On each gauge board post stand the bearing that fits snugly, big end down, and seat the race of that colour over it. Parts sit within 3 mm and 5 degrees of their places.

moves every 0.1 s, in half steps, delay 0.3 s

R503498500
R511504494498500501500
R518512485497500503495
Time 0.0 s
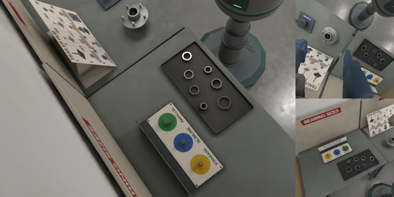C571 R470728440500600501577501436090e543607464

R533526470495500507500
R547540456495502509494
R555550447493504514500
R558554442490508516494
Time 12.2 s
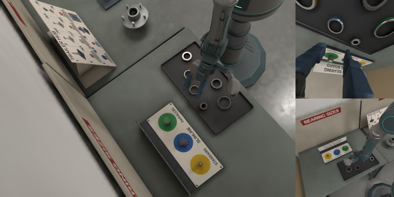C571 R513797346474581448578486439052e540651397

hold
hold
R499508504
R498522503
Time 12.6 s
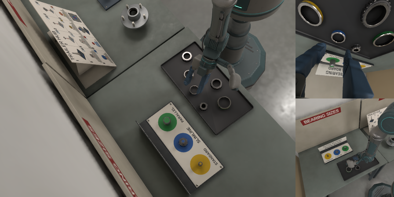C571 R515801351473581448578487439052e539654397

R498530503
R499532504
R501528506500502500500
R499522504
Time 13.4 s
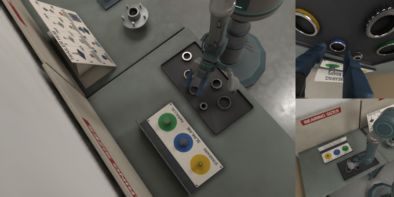C571 R514810352473582449577487438052e537662393

R500498503500500500477
R500498503
hold
hold
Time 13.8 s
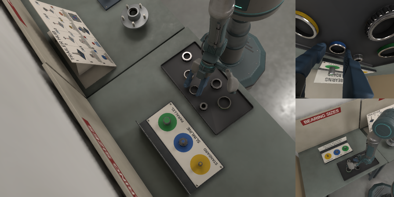C571 R514811352473582449577487438052e536663393

hold
hold
R500482503
R500464497
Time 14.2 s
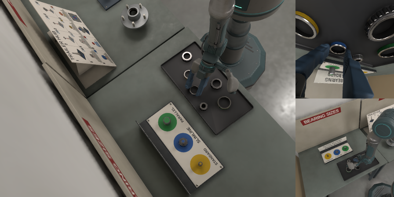C571 R514811352473582449577487438043e536663393

R494452475500498500500
R487452447
R482458425500496500500
R478466411
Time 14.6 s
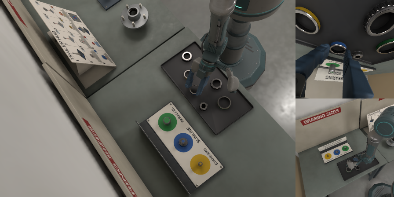C571 R514807351473582449577487438043e537660394

R477472407498496499500
R478474407498496499500
R476476409497496500500
R475478407499496502500
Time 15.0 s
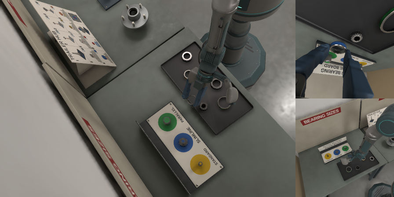C571 R510799334474582449579487440043e540655395

R477486406499496502500
R478492405498496499500
R480496414
R480498425497498500500
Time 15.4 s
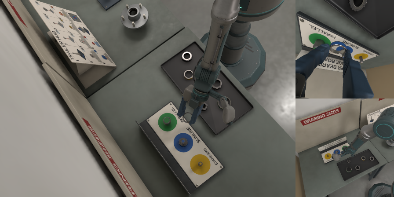C571 R504795314475582448580488442043e541659392

R488500447
R495500466499498502500
R497498485
hold
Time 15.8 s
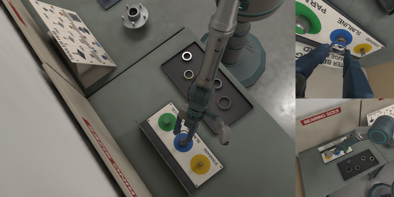C571 R499795296477582447581487443043e541669388

hold
hold
R500514503
R500530503
R500538503
